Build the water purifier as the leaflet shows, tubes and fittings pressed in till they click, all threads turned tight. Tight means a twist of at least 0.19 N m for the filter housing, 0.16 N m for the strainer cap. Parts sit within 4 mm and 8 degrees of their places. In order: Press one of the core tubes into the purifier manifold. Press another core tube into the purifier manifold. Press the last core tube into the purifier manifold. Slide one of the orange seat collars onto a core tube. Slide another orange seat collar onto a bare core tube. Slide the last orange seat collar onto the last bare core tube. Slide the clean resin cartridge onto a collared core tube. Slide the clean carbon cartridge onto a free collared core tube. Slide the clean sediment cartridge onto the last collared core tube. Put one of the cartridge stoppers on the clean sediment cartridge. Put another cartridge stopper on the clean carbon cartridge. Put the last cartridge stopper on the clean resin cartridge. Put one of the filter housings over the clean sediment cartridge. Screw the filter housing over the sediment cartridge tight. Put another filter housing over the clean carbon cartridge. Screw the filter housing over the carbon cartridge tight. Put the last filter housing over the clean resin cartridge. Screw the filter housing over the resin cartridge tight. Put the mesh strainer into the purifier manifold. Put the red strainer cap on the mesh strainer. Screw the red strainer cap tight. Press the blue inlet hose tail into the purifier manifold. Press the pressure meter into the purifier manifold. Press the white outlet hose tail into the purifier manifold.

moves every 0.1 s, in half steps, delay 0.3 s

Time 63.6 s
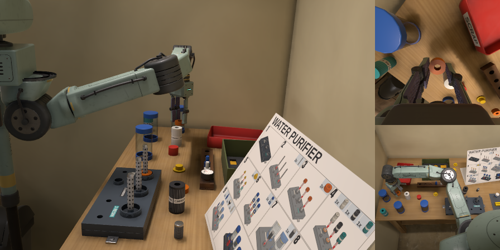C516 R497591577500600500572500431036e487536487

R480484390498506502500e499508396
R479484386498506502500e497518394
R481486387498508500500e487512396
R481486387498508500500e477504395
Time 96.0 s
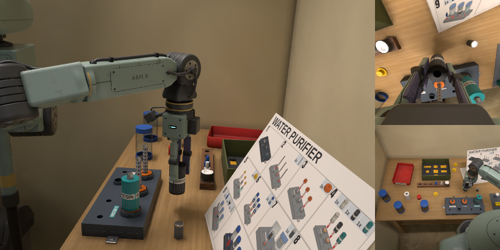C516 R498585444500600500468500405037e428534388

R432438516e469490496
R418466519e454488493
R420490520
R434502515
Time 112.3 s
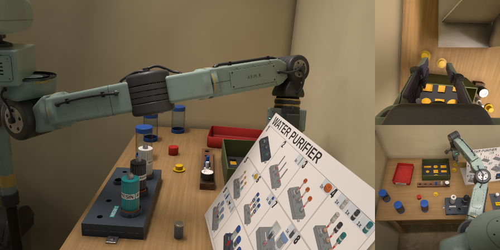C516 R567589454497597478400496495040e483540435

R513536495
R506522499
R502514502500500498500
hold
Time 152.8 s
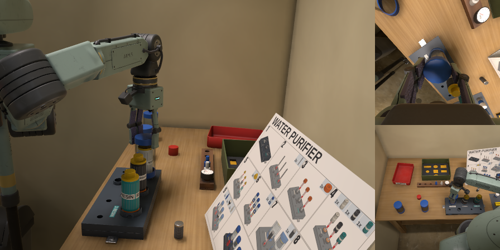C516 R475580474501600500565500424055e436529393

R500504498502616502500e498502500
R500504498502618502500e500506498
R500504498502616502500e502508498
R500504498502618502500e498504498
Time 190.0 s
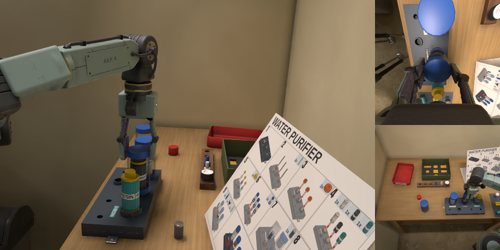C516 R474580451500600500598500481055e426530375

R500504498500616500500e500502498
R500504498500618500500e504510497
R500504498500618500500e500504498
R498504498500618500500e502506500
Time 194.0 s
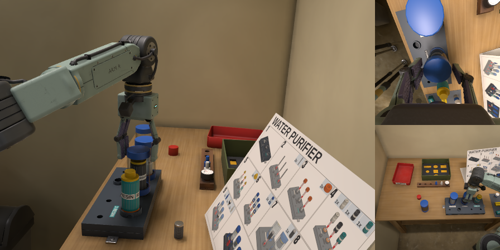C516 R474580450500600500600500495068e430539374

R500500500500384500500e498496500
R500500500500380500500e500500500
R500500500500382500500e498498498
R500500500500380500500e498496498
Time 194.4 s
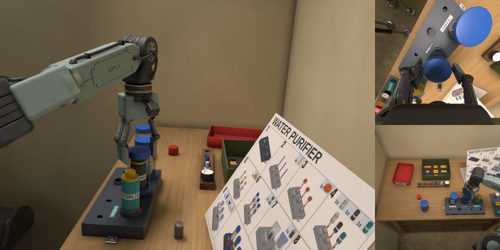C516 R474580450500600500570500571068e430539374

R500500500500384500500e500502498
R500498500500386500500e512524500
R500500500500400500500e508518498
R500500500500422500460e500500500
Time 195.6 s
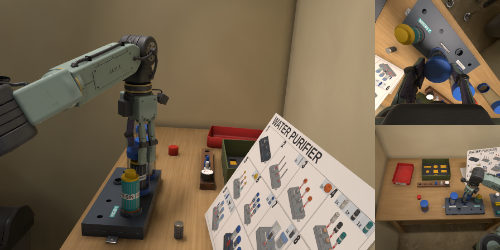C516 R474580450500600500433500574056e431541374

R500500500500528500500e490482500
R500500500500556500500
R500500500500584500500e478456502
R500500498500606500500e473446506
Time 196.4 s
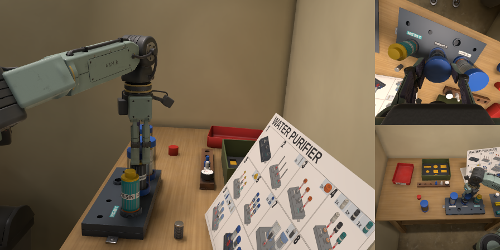C516 R474580450500600500482500598056e427532374

R502500498500618500500e500502500
R500500498500616500500e502504500
R500500498500620500500e498498500
R500500498500618500500e500500500
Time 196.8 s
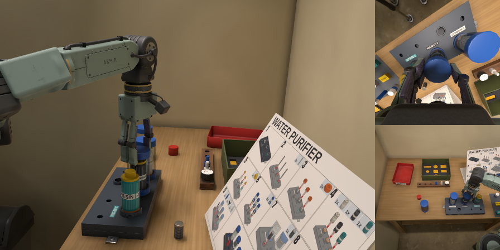C516 R474580451500600500569500572056e426530375

R500500498500618500500e500500500
R500500498500618500500e498496500
R500500498500620500500e500500502
R500500498500618500500e498498500
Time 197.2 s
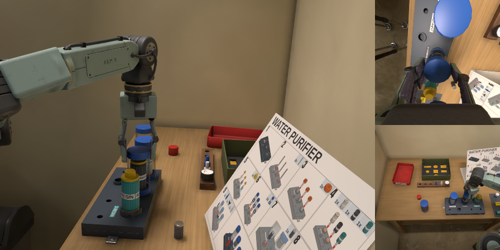C516 R474580451500600500600500507056e426530375

R500500498500620500500e500502500
R500500498500618500500e504508499
R500502498500618500500e500504498
R500502498500616500500e498500498
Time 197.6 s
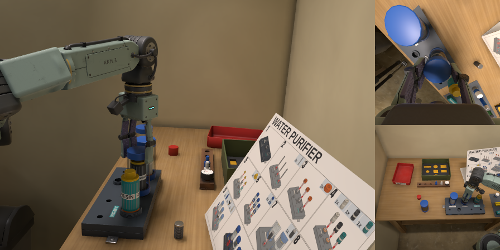C516 R474580451500600500571500430056e426530375

R500502498500620500500e500502498
R500502498500618500500e498498500
R500502498500616500500e500502500
R500502498500616500500e498498500
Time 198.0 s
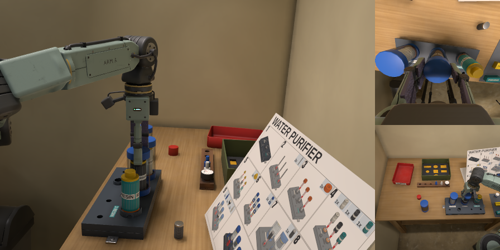C516 R474581451500600500497500400056e426530375

R500502498500620500500e500500500
R500502500500616500500e500500500
R500502500500602500500e502504500
R500500500500578500500
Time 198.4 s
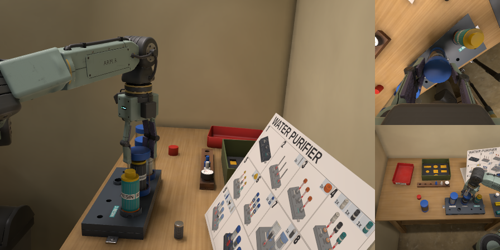C516 R474581450500600500423500436056e425530375

R500500500500542500500
R500500500500516500500
hold
hold
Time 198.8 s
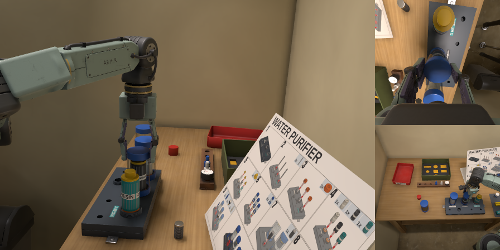C516 R474581450500600500400500501056e425529375

R500500500500500500512
hold
hold
hold
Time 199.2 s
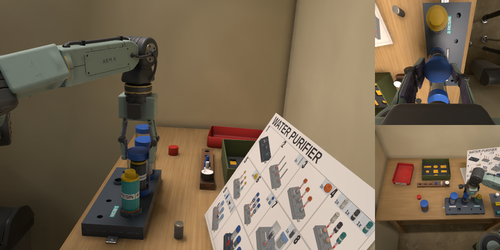C516 R474581450500600500400500508056e425528375

R500500500500494500500
R500500500500472500500
R500500500500444500500
R500502500500414500500
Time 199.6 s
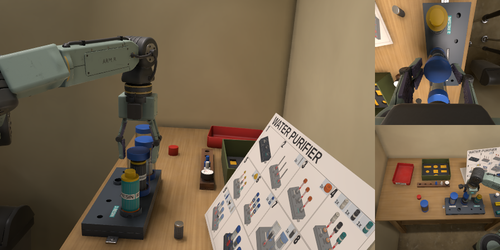C516 R474581450500600500400500508068e425528375

R500500500500394500500e525550495
R500500500500384500500e522542498
R500500500500382500500e510518500
R500502500500384500500e500498502
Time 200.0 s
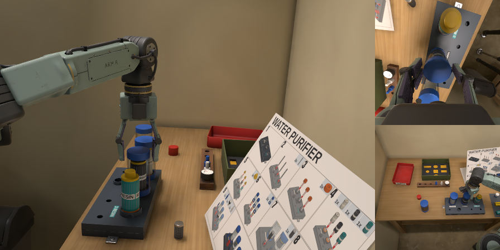C516 R474581450500600500404500473068e427534374

R500500500498382500500e502500502
R500500500500380500500e498494500
R500500500500382500500e500498500
R500500498500380500500e498496500
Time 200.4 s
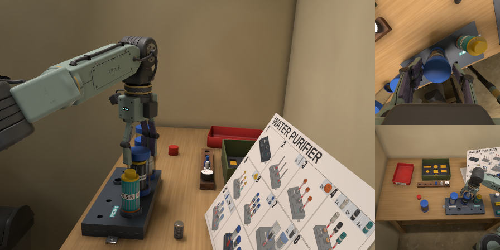C516 R474581450500600500454500411068e430539374

R500500500500382500500e498496500
R500500500500382500500e500502500
R500500500500380500500e502504500
R500500500500384500500e504508499
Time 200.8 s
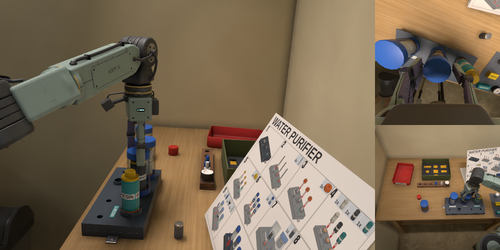C516 R474581450500600500537500407068e430539374

R500500500500382500500e498496500
R500500500500382500500e498496500
R500500500500384500500e498496500
R500500500500382500500e498496500
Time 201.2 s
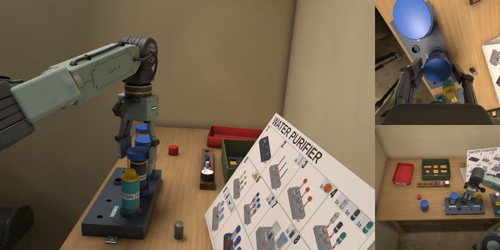C516 R474581450500600500594500465068e430539374

R500500500500380500500e500500500
R500500500500380500500e498496498
R500500500500382500500e504508499
R500500500500382500500e500502500
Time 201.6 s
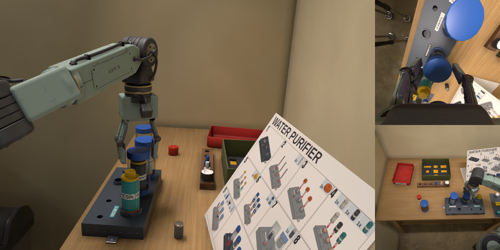C516 R474581450500600500583500555068e430539374

R500500500500384500500e502504502
R500500500500380500500e498498498
R500500500500386500500e508518498
R500500500500402500500e515528501
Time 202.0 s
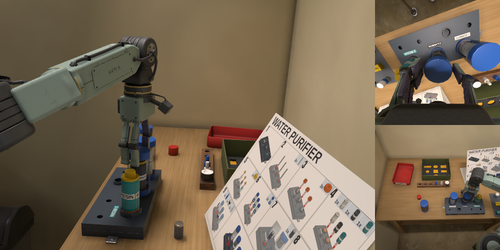C516 R474581450500600500526500597068e430539374

R500500502500424500460
R500500500500456500460
R500500500500482500460
R500500500500498500460
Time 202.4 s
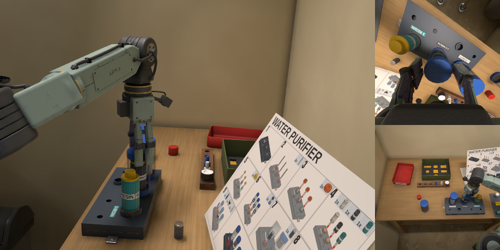C516 R474581450500600500444500583068e432544374

R500500500500502500460
R502500500500502500490
R502500500500500500490
R502500500500500500490
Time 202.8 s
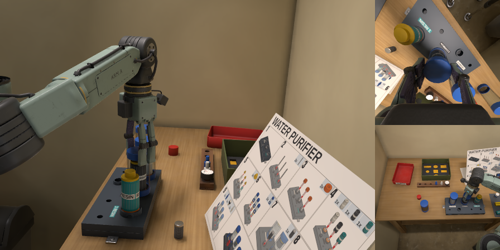C516 R474581450500600500433500574056e433545374

R502500500500506500500
R502500500500528500500e492482500
R502500500500556500500
R502502500500586500500e479460498
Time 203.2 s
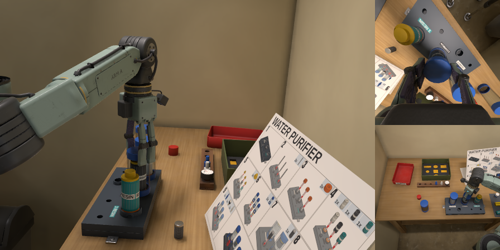C516 R474581450500600500433500574056e433545374

R502502500500608500500e474448501
R502502500500620500500e470440504
R502502500500618500500
R502502498500618500500e484470503
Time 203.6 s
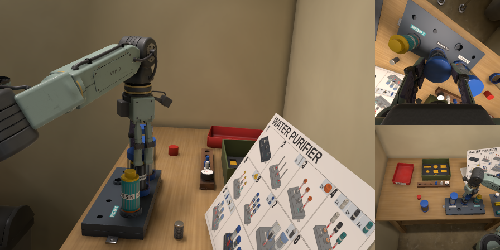C516 R474581450500600500472500596056e429538374

R502502498500618500500e490484502
R502502498500622500500e496496501
R502502498500622500500e500502500
R502502498500622500500e498496500
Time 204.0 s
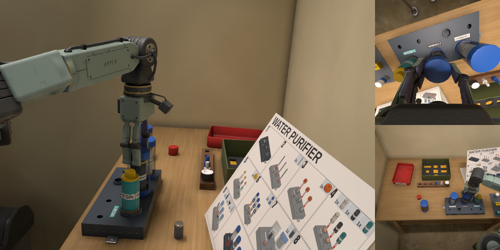C516 R474581451500600500542500591056e426531375

R502502498500620500500e500500498
R499502496500620500500e504510497
R499502496500618500500e500504498
R499502496500620500500e500506498
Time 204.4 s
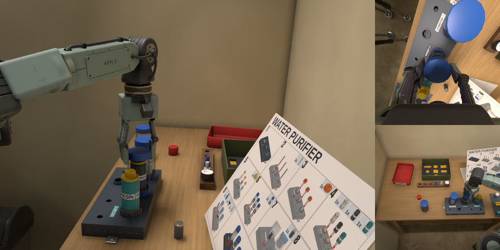C516 R474581451500600500596500529056e426530375

R499502496500620500500e496498501
R499502496500622500500e498500500
R500502498500620500500e500502498
R498502498500622500500e498496500
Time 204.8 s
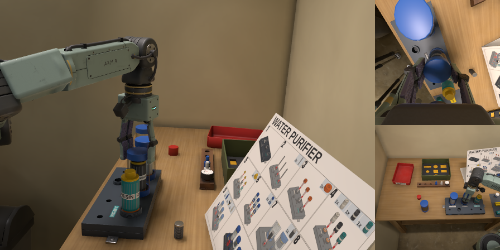C516 R474581451500600500579500439056e426531375

R498502498500618500500e498500498
R498502498500618500500e496498499
R498502498500618500500e500502500
R498502498500618500500e504510497
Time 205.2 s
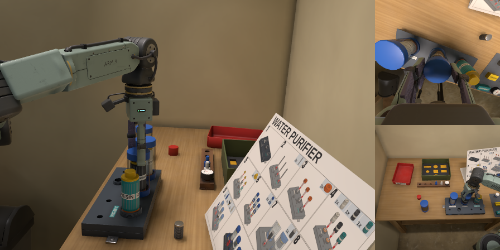C516 R474581451500600500507500400056e426530375

R498502498500622500500e502504500
R498502500500618500500e500500500
R498502500500616500500
R500502500500600500500e494490501
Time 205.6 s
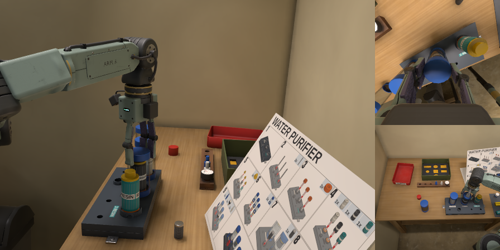C516 R474581450500600500438500421056e426531375

R500502500500578500500e500502500
R500502500500544500500
hold
hold
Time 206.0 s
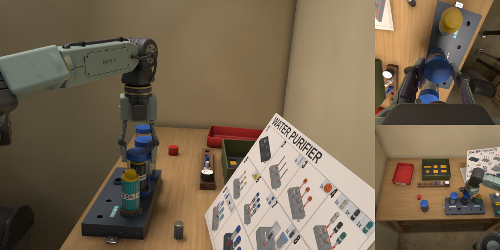C516 R474581450500600500401500488056e425529375

R500500500500500500500
R500500500500500500512
hold
hold
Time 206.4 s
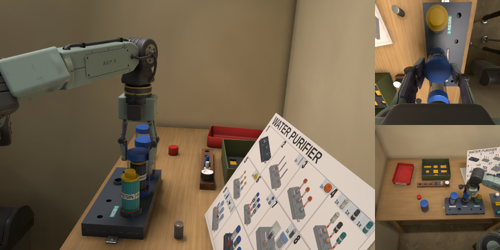C516 R474581450500600500400500508056e425529375

hold
R500500500500496500500
R500500500500472500500
R500500500500446500500
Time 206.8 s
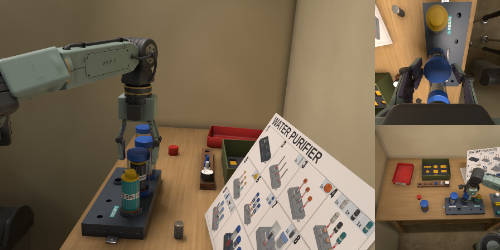C516 R474581450500600500400500508068e425529375

R500502500500420500500
R500502500500402500500
R500500500500392500500e520538498
R500500500500392500500e506510501
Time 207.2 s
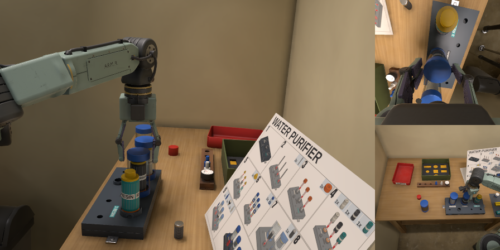C516 R474581450500600500403500474068e428535374

R500500500498392500500e498490502
R500500500498392500500e500494502
R500500500500390500500e500498500
R500500500500392500500e502504500
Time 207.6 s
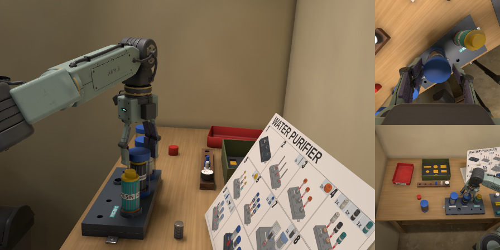C516 R474582450500600500440500420068e430540373

R500500500500392500500e500500500
R500500500500392500500e502506500
R500500500500392500500e500500500
R500500500500394500500e502502502
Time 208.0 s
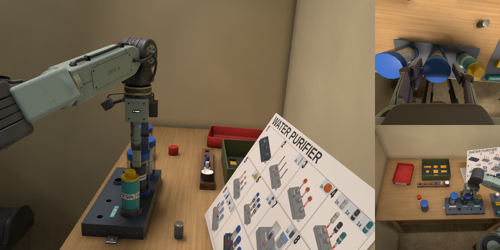C516 R474582450500600500523500403068e430539374

R500500500500408500500e496492501
R500500500500428500460e494488501
R500500500500458500460
R500500500500484500460
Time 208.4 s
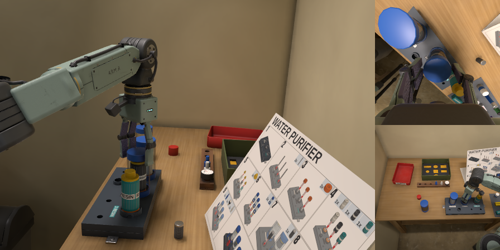C516 R474582450500600500582500443068e430539374

R500500500500498500460
R500500500500500500490
R500500500500500500490
R500500500500500500490
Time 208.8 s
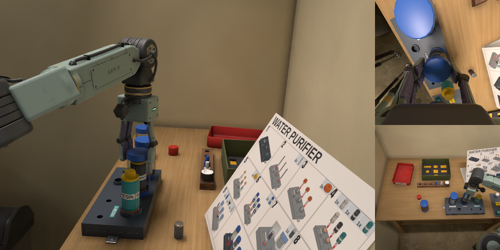C516 R474581450500600500591500460056e430539374

hold
R500500500500506500500
R500500500500528500500e492482502
R500500500500554500500
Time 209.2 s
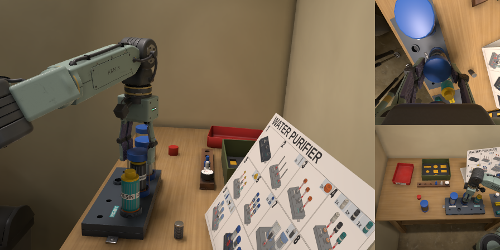C516 R474581450500600500591500460055e430539374

R500500500500582500500e478458504
R500500500500598500500
R500500500500606500500e490480502
R500500500500608500500e496492501
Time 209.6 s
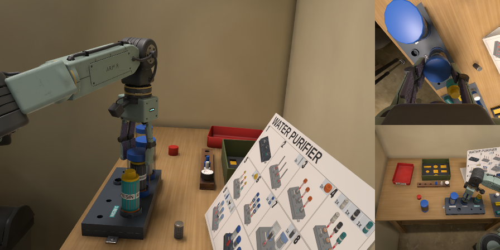C516 R474581450500600500572500431055e427533374

R502500500500608500500e500500500
R502500500500608500500e502504500
R502500500500608500500e500502498
R502500500500608500500e504506499
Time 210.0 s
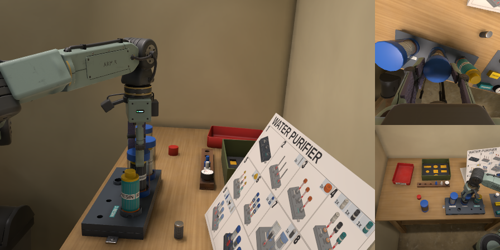C516 R474582450500600500514500401055e426530375

R502500498500608500500
R502500498500604500500e500502500
R502500498500592500500
R502500498500574500500e502504500
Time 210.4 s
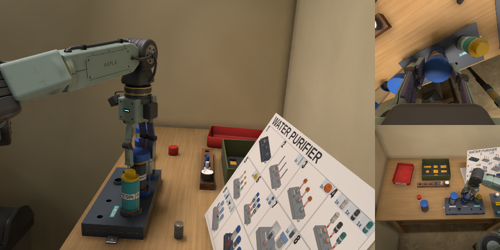C516 R474582451500600500441500419055e426531375

R502500498500544500500
hold
hold
hold
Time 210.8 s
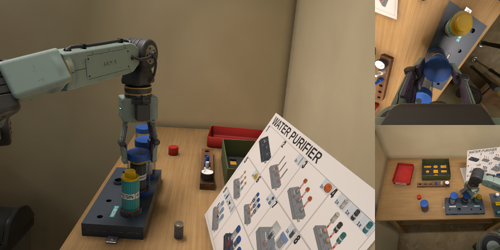C516 R474582451500600500406500466056e426531375

R501500496500506500516
hold
hold
hold
hold
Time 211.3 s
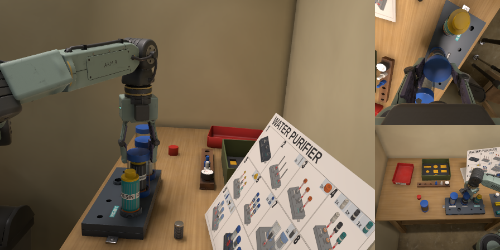C516 R474582450500600500405500468060e426531375

hold
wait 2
R500478500
R499454504500498500500
R497434525500490500500
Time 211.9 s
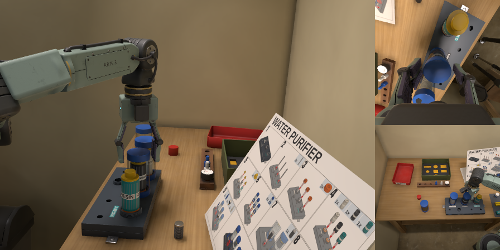C516 R474582450500600500405500469072e425530375

R496432550500478500505
R496454572498468500500
R494484583500464500500
R492502589500460500500
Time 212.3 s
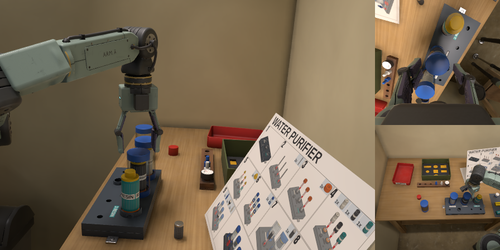C516 R474574452500600500406500467072e426527376

R494506589500460500500e559494559
R494506591500460500500e564504565
R492506591502460500500e575528568
R492508591502460500500e572532571
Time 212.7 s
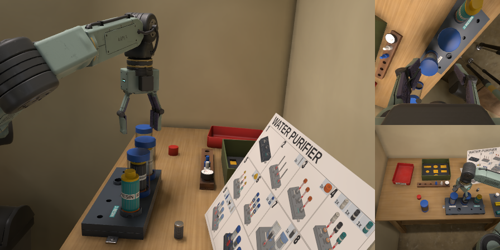C516 R472568471500600500419500441077e441524390

R494508591502460500500
R494506589500460500500
R492506591500460500500
R492508591502460500500
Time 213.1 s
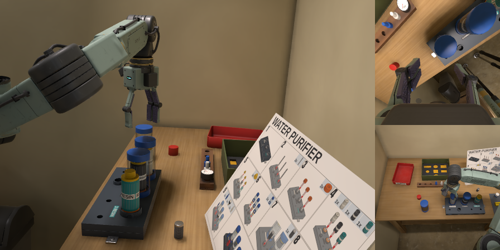C516 R471569487500600500436500423077e452528401

R492508591502460500500e531504581
R494510589502460500500
R493514587502462498500
R494524573502468500500
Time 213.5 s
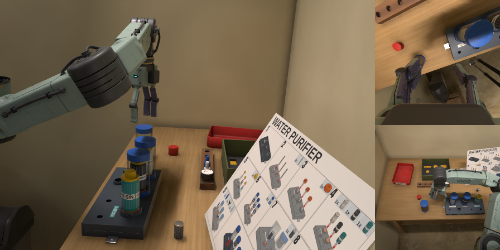C516 R470571506499600499460499408077e461529418

R494528558502474500500
R497530535502484500500
R500526518502492498500
R502518508
